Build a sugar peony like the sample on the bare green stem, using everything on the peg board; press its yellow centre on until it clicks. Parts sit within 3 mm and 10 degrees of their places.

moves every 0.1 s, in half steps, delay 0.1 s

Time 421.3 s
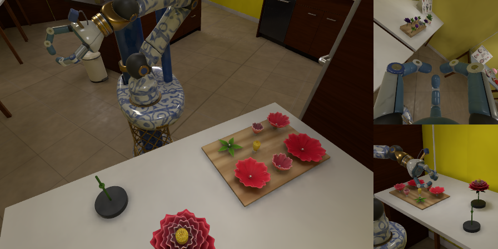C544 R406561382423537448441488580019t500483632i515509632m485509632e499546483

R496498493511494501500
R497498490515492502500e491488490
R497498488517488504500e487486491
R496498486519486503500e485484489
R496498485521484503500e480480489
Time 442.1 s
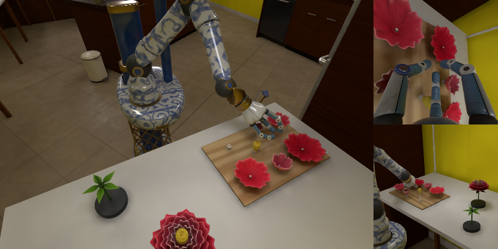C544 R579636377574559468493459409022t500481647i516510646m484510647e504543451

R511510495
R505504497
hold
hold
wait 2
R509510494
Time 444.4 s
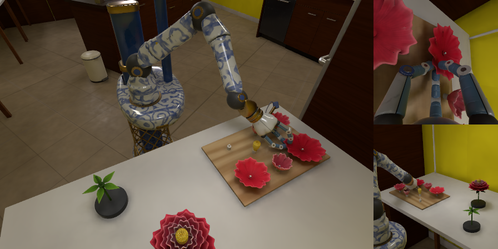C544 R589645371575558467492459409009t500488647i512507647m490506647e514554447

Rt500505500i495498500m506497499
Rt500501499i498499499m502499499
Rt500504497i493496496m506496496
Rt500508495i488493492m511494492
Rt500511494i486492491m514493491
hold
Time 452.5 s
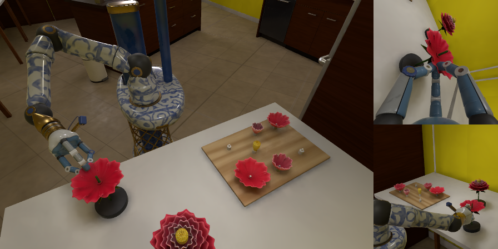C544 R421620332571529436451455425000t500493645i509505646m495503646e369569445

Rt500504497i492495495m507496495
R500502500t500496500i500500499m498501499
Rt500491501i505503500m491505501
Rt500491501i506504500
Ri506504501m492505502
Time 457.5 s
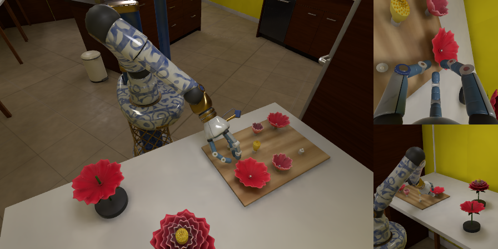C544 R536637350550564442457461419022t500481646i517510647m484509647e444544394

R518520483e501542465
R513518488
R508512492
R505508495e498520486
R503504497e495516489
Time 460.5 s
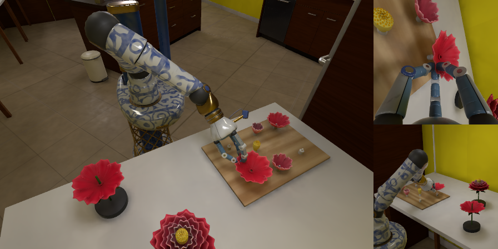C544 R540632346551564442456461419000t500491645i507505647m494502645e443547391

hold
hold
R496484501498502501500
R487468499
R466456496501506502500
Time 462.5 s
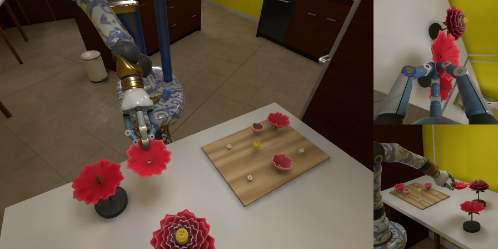C544 R465601337518568429431457442000t500491646i508504647m494503646e415526443

R394492488484514494500t501508495i486487489e494500549
R394498488486514493500e482506534
R406506489489510497500e465514517
R423514491494508500500t501509495m509501496e448524505
R447520493
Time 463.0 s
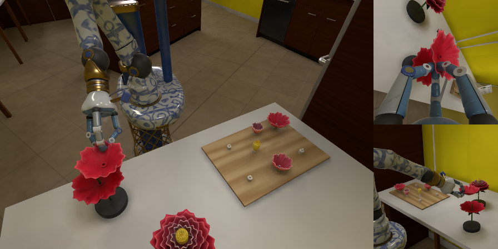C544 R438600334513557419423454455000t500491645i508504647m494503645e410527454

R468524496
R487524499
R498520499
R500514500
R500508500t501508496m508501497
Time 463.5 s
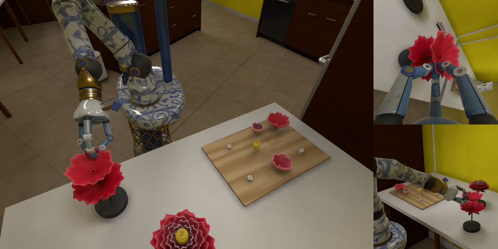C544 R432606333511557419423453457000t500491645i508504647m494503645e398534452

R500504500
hold
Rt501509496
Rt501509496
R500500500t501509496m508502497
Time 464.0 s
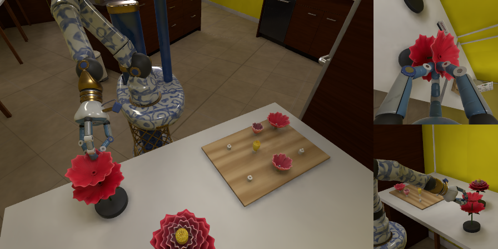C544 R432607333511557419423453457000t500491646i508504647m494503646e396535451

Rt501508495
R500500500499500498500t501508495
R498504501498500494500t501508495
R496508501498500492500t501508496
R496510501498500492500t501508496
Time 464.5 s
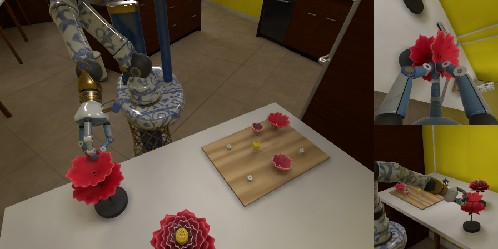C544 R432608334512556418422455457000t500491645i508504647m494503646e394536451

R498510501498500494500t501508496
R500510500t501508495i485486488m507502497
R500510500t501508495
R500510500t501508495
R500510500t501508496
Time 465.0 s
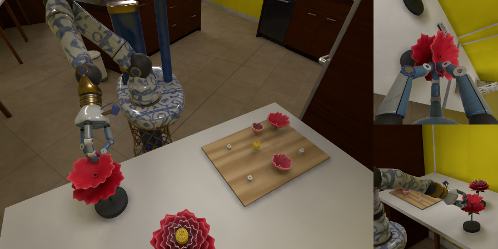C544 R431610334514555418420457458000t500491645i508504647m494503645e388542450

R500510500
R502510499
R500508500
R500504500
hold
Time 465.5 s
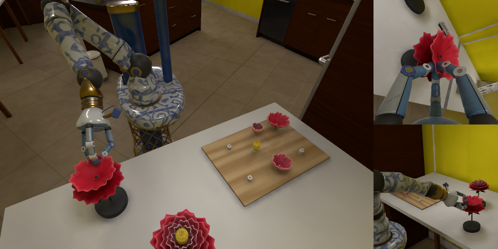C544 R431613333514555418420457458000t500491645i508504647m494503645e385545448

hold
R500512500
R500522500
R500524500
R501518502t501506497i488490491m505501498
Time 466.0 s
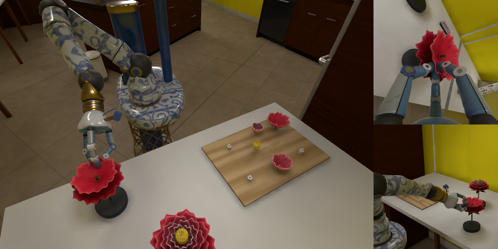C544 R431616333514555418420457458000t500491645i508504647m494503645e382547446

R501510502t500502499i496496497m502501499
Rt500499500i501500500m499500500
Rt500499500i501500500m499501500
Rt500498500i501500500m498501500
Rt500498500i501501499m498502500
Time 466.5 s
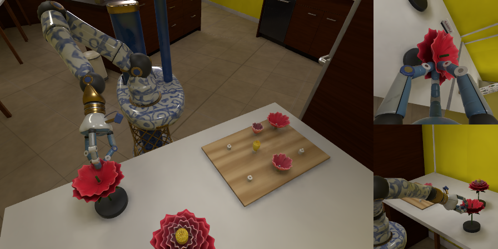C544 R431618334514555418420457458004t500489646i510506648m493503645e380550445

Rt500494500i505503499m494504500
Ri506503499m494504501
Rt500495501i504502500
Rm497502501
Rt500498501
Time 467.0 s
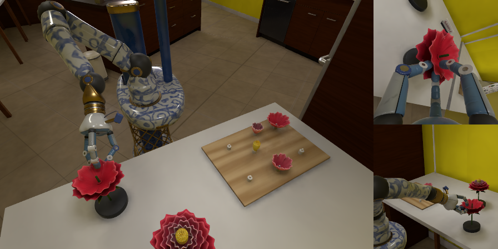C544 R431618334514555418420457458017t500483646i515508646m487507646e380550445

hold
hold
hold
R498490507
R496478516
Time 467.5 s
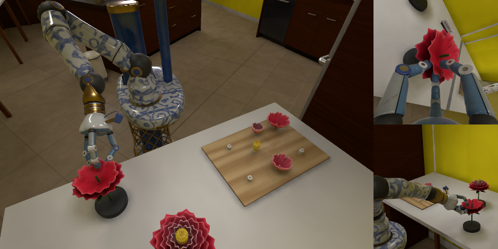C544 R431618334514555418420457458019t500482646i515508647m486508646e380550445

R494464526e532462550
R493452531e550450564
R493444522t500501500e571438560
R497444511e588432545
R499456502e584444528
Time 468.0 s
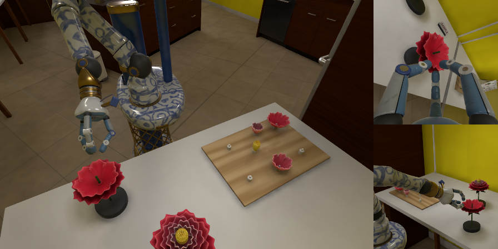C544 R430606340514555418420457458019t500482647i515508647m485508646e392539458

R499472498500500500500e564462514
R499484498e537480507
Re513494503
R498498501e501500502
Re498500501
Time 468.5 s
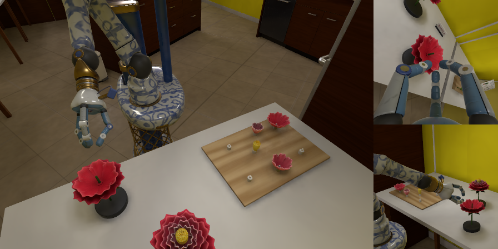C544 R430601340514555418420457458018t500483646i515508647m485508646e406529462

hold
hold
hold
R505498497
R520494491501498498500
R541488481501496496500
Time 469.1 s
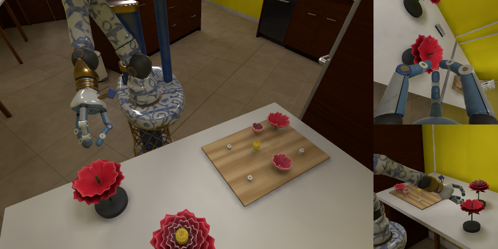C544 R430601340514555418420457458018t500483646i515508647m485508646e406529462

R565482471501492496500
R590480466502490493500
R620478467504486493500
R648478472506484490500e591474452
R675480481508480490500e596482454
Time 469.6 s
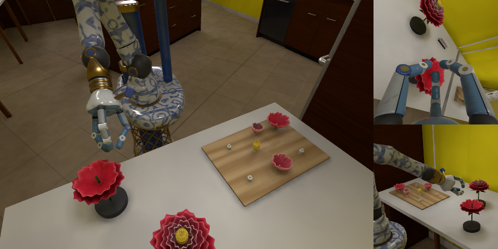C544 R451596332523556421422462451018t500483646i515508647m485508646e421523452

R698486498510478491500e613488466
R718496522515476494500
R734508551518476497500e643506500
R738520581521478501500
R733532611520478505500
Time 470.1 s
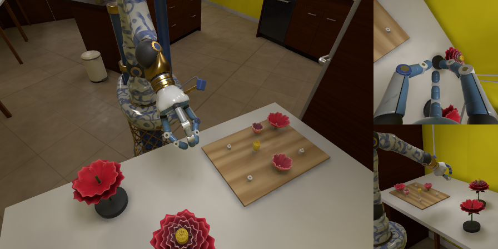C544 R505596334541563434431474433018t500483646i515508647m485508646e455520445

R717548634521482509500
R694560652518486512500e619552575
R668568663514490515500e599558586
R640572666511492518500e582566592
R609570658506496517500e563568593
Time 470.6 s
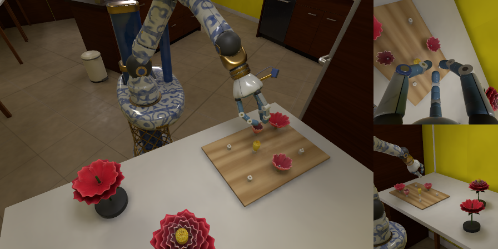C544 R561610370542577452443481420018t500483646i515508647m486508646e490533463

R580566642502498516500e544564588
R560560627499500513500e531560579
R542552605499502511500e519552565
R527540582498502507500e511542551
R514528554497500505500e505528534
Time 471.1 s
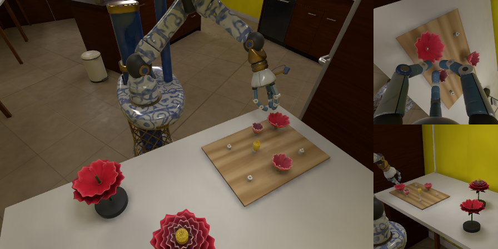C544 R582628406531584455447475419018t500483646i515508647m485508646e502550485

R508514529
R503504510
hold
hold
hold
hold
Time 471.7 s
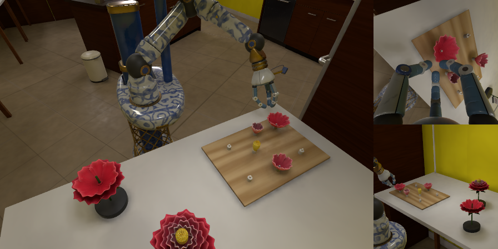C544 R584632414529584454448473419018t500483646i515508647m485508646e503554490

hold
R498498499
hold
R499500498
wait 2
R501510496t500498500i502501500m498502500
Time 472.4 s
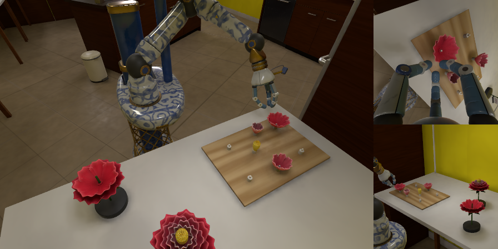C544 R584632414529584454448473419018t500483646i515508647m485508646e503554490

R503522489
R509530485i501501500
R509532485
R509528485
R507522488500500500500
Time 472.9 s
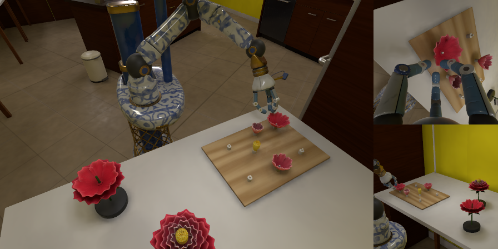C544 R585638411528584454448473419022t500481647i516509647m484510646e506556488

R504516493
R503510495
hold
hold
hold
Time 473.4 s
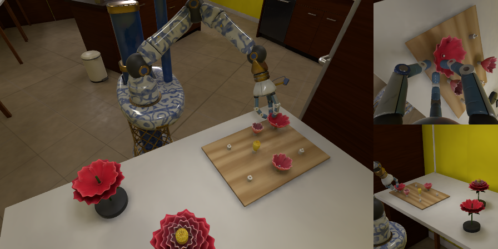C544 R586642409528584454448473419022t500481647i516509647m484510646e508559486

Rt500505500i496497500m503498500
hold
Rt500505500i495497500m504498500
Rt500505500i495497500m504498500
Rt500505500i495498500m504498500
Rt500505500i495497500m504497500
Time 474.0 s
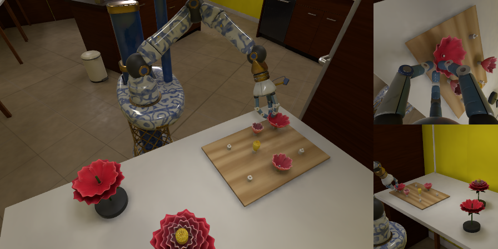C544 R586642409528584454448473419012t500487647i511506647m487508646e508558486

Rt500505500i495497500m504497500
Rt500500499i499499499m504497500
Rt500499500m504497500
Rt500504498i495497497m503499498
Rt500509497i489494495m506497496
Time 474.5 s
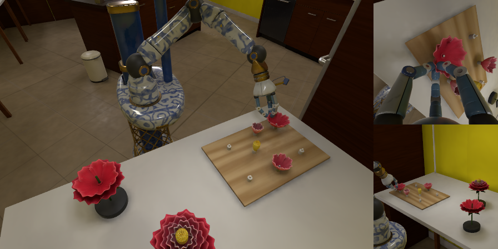C544 R586642409528584454448473419004t500490647i509505647m492504647e508558486

Rt500512494i484491491m510495492
R500498500t500512494i484490490m512493492
R500496500
R498490501m512494493
R498482501
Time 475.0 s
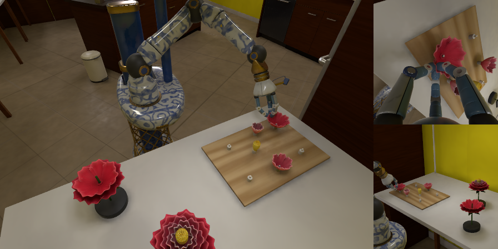C544 R586641409528584454448473419000t500493646i507505647m493503645e508558486

R498474501
R500466500
R500464500
R500466500
R500474500i486489490m512495493
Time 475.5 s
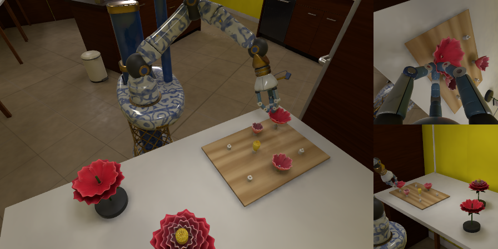C544 R586634409528584454448473419000t500493646i507505647m493503646e506556486

hold
hold
hold
hold
hold
Re496486485
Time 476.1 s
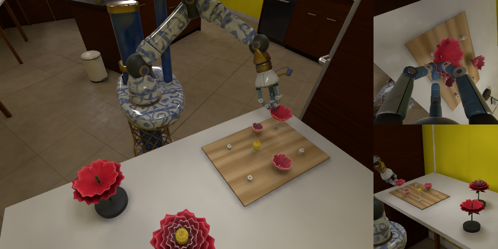C544 R586631409528584454448473419000t500493646i507505647m493504646e505554486

Re490468463
R499500498e487460452
Ri486488490e487462450
Re489466449
R501498502e489470451
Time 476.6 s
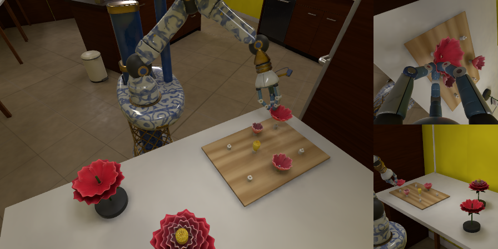C544 R586631409528584453447473419000t500493646i507505647m493504646e503547477

Re489474451
Re491478449
Re490482447
R500500500e493484448
Re493486448
